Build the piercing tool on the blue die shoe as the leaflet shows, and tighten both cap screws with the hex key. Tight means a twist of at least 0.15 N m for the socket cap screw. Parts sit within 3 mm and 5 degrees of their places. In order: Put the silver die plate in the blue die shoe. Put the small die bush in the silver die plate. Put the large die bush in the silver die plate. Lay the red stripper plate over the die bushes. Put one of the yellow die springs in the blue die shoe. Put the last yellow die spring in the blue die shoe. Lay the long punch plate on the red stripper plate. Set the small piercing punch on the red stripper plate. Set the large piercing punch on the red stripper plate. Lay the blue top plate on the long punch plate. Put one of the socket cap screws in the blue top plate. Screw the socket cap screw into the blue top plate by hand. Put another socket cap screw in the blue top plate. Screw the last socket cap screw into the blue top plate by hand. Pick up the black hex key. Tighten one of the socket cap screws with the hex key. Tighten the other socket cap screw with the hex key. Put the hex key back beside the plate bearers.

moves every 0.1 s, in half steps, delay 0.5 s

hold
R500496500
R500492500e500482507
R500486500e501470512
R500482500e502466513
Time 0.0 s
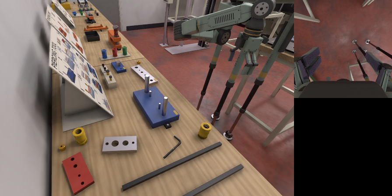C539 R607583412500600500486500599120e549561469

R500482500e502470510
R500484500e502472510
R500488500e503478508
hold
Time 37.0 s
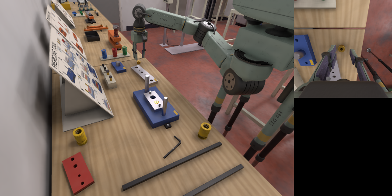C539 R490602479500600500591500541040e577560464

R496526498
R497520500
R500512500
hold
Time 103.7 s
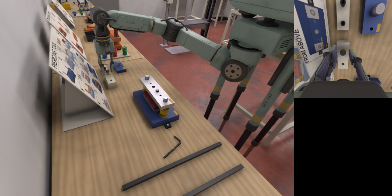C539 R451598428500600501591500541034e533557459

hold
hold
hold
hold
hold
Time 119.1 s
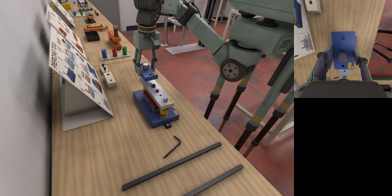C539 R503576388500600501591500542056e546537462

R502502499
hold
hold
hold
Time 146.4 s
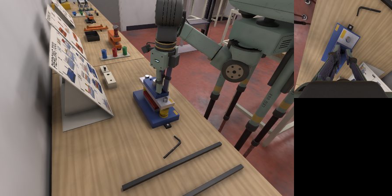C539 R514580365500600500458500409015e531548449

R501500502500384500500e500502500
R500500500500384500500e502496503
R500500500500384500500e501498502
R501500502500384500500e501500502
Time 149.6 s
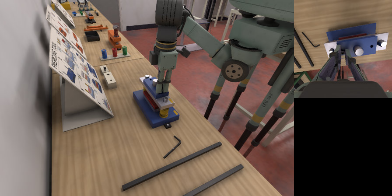C539 R515580366500600500496500600010e536539451

R500502500501618502500e499500498
R500502500501616502500e500500500
R500502500500618500500e500502500
R500502500500618500500e500502500
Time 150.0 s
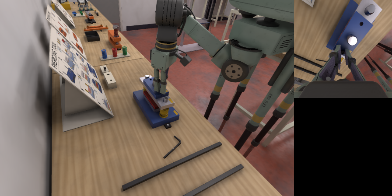C539 R515580366501600500571499571010e536539451

R500502500500616500500e497504500
R498502501500616500500e500500500
R498502501500616500500e500498500
R498502501501616502500e497502500
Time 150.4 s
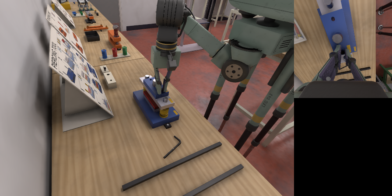C539 R515580365500600500600500494010e536539451

R498502501501618502500e500500500
R498502501500616500500e503498500
R498502501500618500500e500502500
R498502501500616500500e494508499
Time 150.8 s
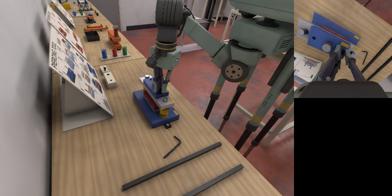C539 R515580365501600500564500423010e536539451

R498502501500618500500e500498500
R498502501500618500500e501498502
R500502503501616502500e510486500
R500502503500616500500e508490501
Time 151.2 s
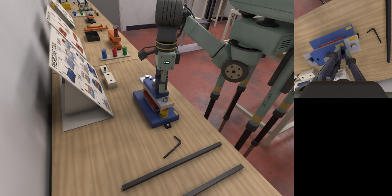C539 R515580365500600500486500401010e536539451

R501502502500612500500e516478501
R500502500500580500500
R500502500
hold
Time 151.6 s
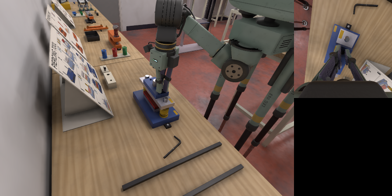C539 R514580365500600500416500445010e537538451

R500502500500500500500
hold
R500502500500500500505
hold
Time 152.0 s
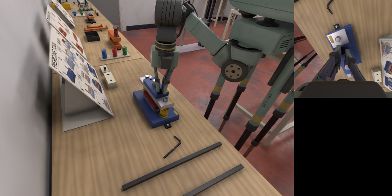C539 R514580365500600500400500498010e539534451

R500502500500496500500
R502502499500460500500
R502500499500416500500e469546497
R500500500500390500500
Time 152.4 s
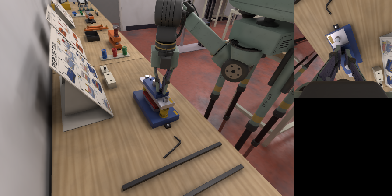C539 R514580365500600500400500499011e539534451

R500500500500386500500
R502500499500384500500
R502500499501384502500e481528491
R502500499501384502500e498500497
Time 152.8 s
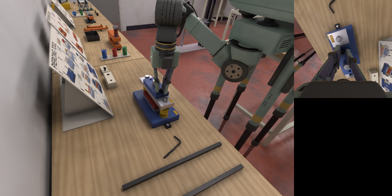C539 R514580365500600500404500471015e537538451

R500500500501384502500e499500498
R500500500502382499500e500498500
R500502500502382499500e499502498
R501500502500384500500e500502500
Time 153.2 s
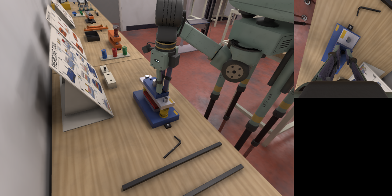C539 R515580365500600500457500410015e531548450

R501500502500382500500e501502502
R500500500500382500500e502496503
R500500500500382500500e501498502
R501500502500384500500e501498502
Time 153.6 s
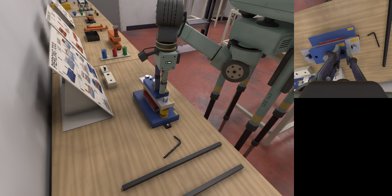C539 R515580365500600501537500407015e531547449

R500500503500384500500e497508500
R500500500500384500500e500502500
R500500500500384500500e506492501
R498500501500386500500e500500500
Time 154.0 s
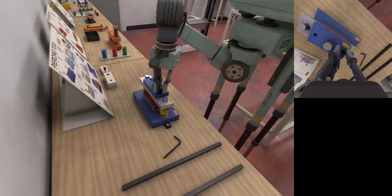C539 R515580365500600500594500466015e531547450

R498500501500382500500e500500500
R500500500500384500500e499502498
R500500500501384502500e499500498
R500500500500384500500e502494499
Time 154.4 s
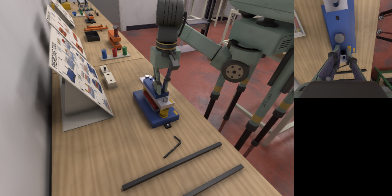C539 R515580366500600500589500546015e531547450

R498500501502384499500e500498500
R498500501500384500500e499502498
R499500498500382500500e499500498
R499500498500384500500e495508496
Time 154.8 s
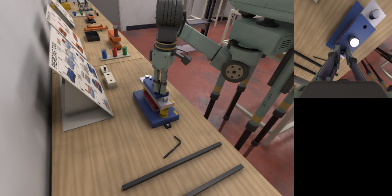C539 R515580366500600500524500597015e531548450

R500500500500386500493
R500500500500422500500
R500500500500464500500
R500500500501492502500
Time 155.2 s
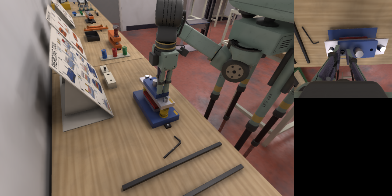C539 R514580366500600500445500584015e531548450

hold
hold
R500502500500504500497
R500502500500538500500
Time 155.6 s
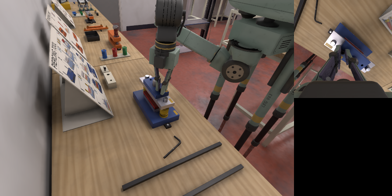C539 R514580366501600500409501541010e528553448

R500502500500582500500e522460511
R501502502500608500500
R501502502500616500500
R501502502500620500500
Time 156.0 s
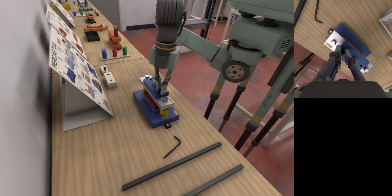C539 R514580366500600500409500542009e528552448

R500502500500620500500e521466505
R500502500500616500500e504494502
R500502500500616500500e504494502
R500502500500616500500e504496502
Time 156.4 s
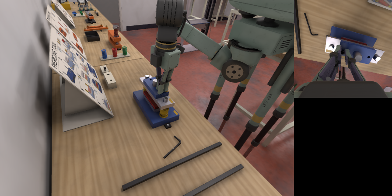C539 R514580366500600500454500589009e533544450

R500502500500618500500e498504501
R500502500500616500500e496508501
R500502500500616500500e500500500
R500502500500616500500e501500502
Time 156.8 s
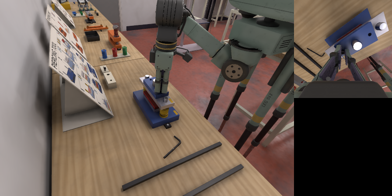C539 R515580366500600500536500593009e536539451

R500502500500616500500e500500500
R500502500500616500500e501498502
R500502500500616500500e500500500
R500502500500618500500e500502500
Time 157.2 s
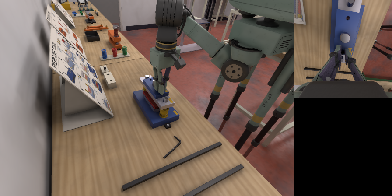C539 R515580366500600500594499535009e536539451

R500502500500618500500e499502498
R500502500500618500500e496506498
R498502501500616500500e500500500
R498502501500618500500e502496499
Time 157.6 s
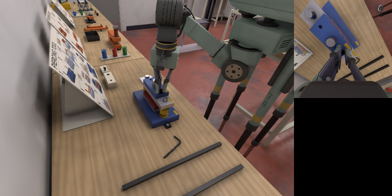C539 R515580365500600500589500455009e536539451

R498502501500616500500e497502500
R498502501500616500500e500500500
R498504501500616500500e502496499
R498504501500616500500e499502498
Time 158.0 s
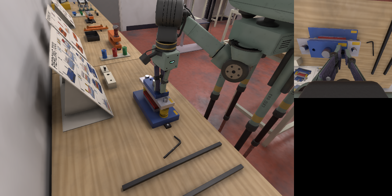C539 R515580365500600500526500403009e536539451

R498504501500616500500e508488501
R498504501500616500500e510486500
R498504501500616500500e514480500
R498504501500578500500
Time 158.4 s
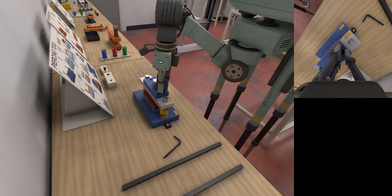C539 R514580365500600500446500416009e536539451

R500504500500536500500
hold
hold
R500500500500500500500
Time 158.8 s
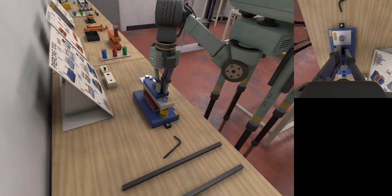C539 R514580365500600500402500482009e538536451

hold
hold
hold
R500500500500500500506
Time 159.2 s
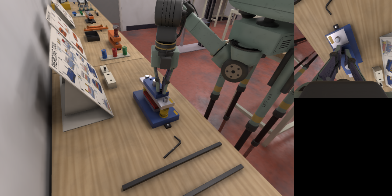C539 R514580365500600500400500499009e539534451

R500502500500498500500
R500502500500490500500
R500504500502452499500
R500500500500412500500
R500500497500386500500e461558493
R502500499500384500500
R502502499500382500500
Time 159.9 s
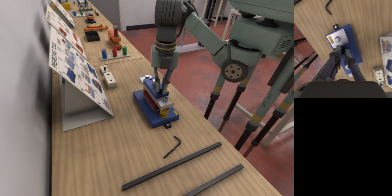C539 R514580365500600500400500498015e539535451

R500500500500384500500e485524493
R500500500500384500500e502496499
R500500500501384502500e502494499
R500500500500382500500e500500500
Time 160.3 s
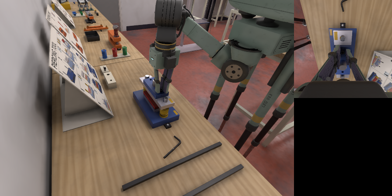C539 R514581365500600500420500440015e532545450

R502500499500382500500e500500500
R501500502500384500500e497506500
R501500502500382500500e500500500
R500502500500382500500e504494502
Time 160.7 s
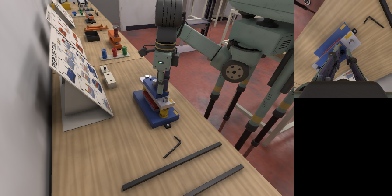C539 R514581365501600500490500400015e531548449

R500500500500384500500e500500500
R501498502500384500500e501500502
R501500502500382500500e497506500
R501500502500384500500e500500500
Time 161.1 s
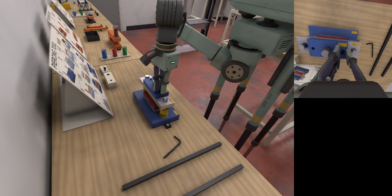C539 R515581365500600500567500426015e530548449

R500500500500384500500e504494502
R498500501500382500500e501498502
R498500501500382500500e498502497
R498500501500382500500e499502498
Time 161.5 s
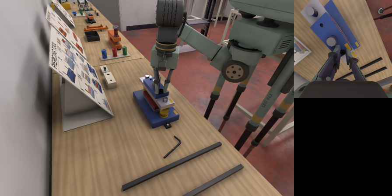C539 R515581365500600500600500501015e531548450

R498502501500382500500e502498499
R500500500500382500500e503496500
R500500500500382500500e502496499
R499500498500384500500e496506498
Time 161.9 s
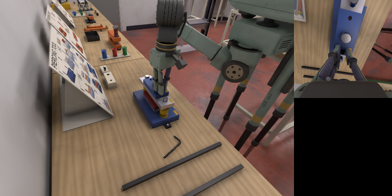C539 R515581366500600500567500574015e531548450

R497500500500384500500e499500498
R499500498500384500500e492512496
R500500500500388500493
R500500500500430500500
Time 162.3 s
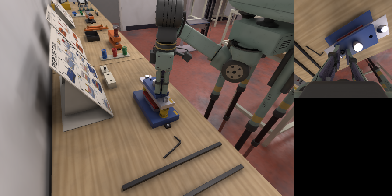C539 R515581366500600500489500599015e531548450

hold
R500500500
hold
R500500500500500500497
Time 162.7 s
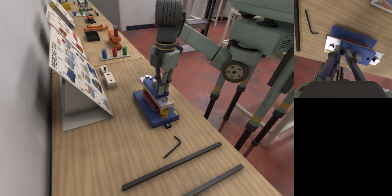C539 R514581366500600500419500559015e529551449

R500500500500506500500
R500500500500546500500
R501500502500590500500e525454512
R501500502500612500500
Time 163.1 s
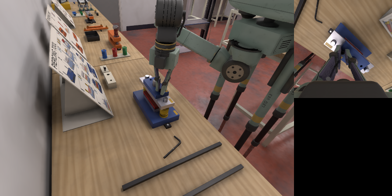C539 R514581366500600500409500541010e528553448

R501500502500616500500
R500500500502616499500
R502500499502618499500e518468502
R502500499500618500500e503496500
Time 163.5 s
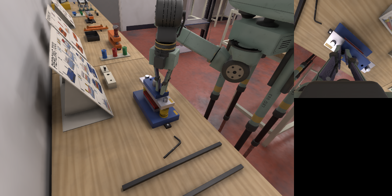C539 R514581366500600500419500559010e530549450

R502500499501616502500e503498500
R502500499501616502500e503496500
R500500500500614500500e498502501
R500502500500618500500e501498502
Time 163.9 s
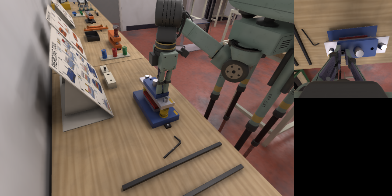C539 R515581366501600500489500599010e536539451

R500502500500618500500e503496500
R500502500500618500500e497504500
R499502498500618500500e493510500
R499502498500616500500e502498499
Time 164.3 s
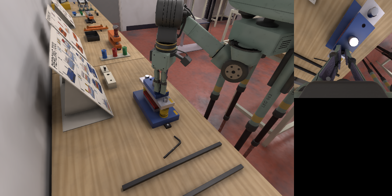C539 R515581366500600501566499575010e536539451

R499502498500618500500e503498500
R500502500500618500500e497504500
R500502500501616502500e496506501
R500502500501618502500e499502498
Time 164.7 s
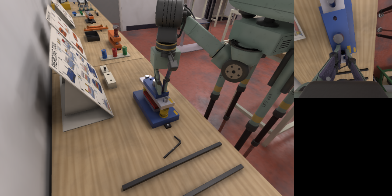C539 R515581365501600500600499502010e536540451

R498502501500618500500e500500500
R498502501500618500500e501498502
R498502501500618500500e500498500
R498502501500618500500e500502500
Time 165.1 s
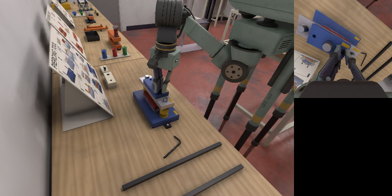C539 R515581365501600500569500428010e536540451

R498502501500618500500e500500500
R498502501500618500500e502498499
R498502501500616500500e508488501
R501502502500618500500e508488501
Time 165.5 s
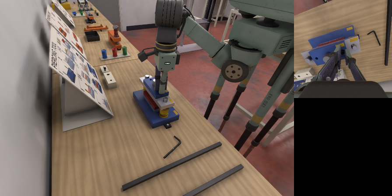C539 R515581365500600500492500400010e536539451

R501502502500610500500
R501502502500572500500e514480500
hold
R500502500502504499500
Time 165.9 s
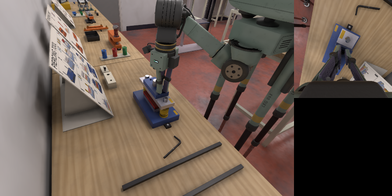C539 R514581365500600500421500439010e536538451

hold
hold
R500502500500498500511
hold
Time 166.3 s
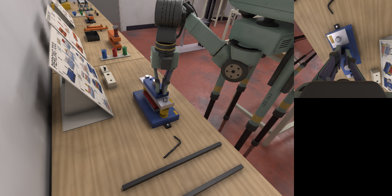C539 R514581365500600500400500497010e539535451

hold
hold
R500500500
R500492500
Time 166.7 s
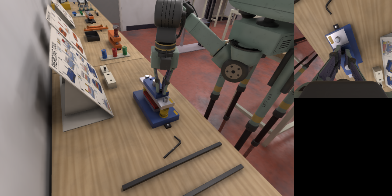C539 R514581365500600500400500498010e539535451

R500482500500498500500
R495468506498492504500
R484460516497482510500
R470458531495468521500
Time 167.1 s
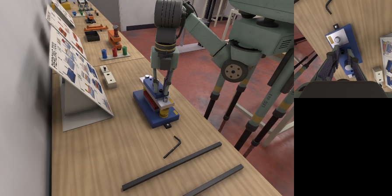C539 R514581365500600500400500498021e539535451

R457462543496454530508
R449476553501442536500
R441488559506436540500
R439502563513432540500
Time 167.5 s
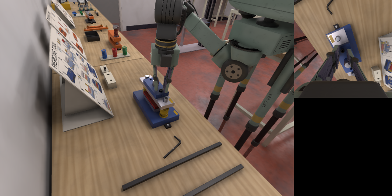C539 R514576366499600499400499494021e540534452

R440512564520434535500
R440522564527434525500e512554541
R442526563532436517500e506550530
R442528563534438510500
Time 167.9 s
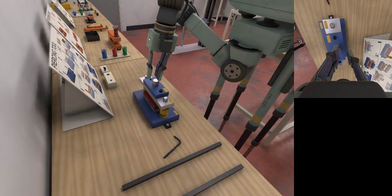C539 R505570376478597494411478460029e544540462

R441528566536438506500
R442528563536438506500
R442530563536438506500
R443528565537438503500
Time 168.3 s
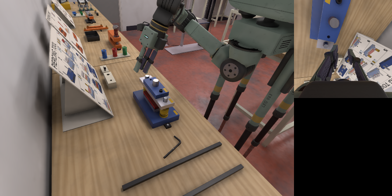C539 R492573389461592493445471421029e547552472

R443526565537438503500
R441528566538436502500
R440530564537438501500
R443528562536440499500
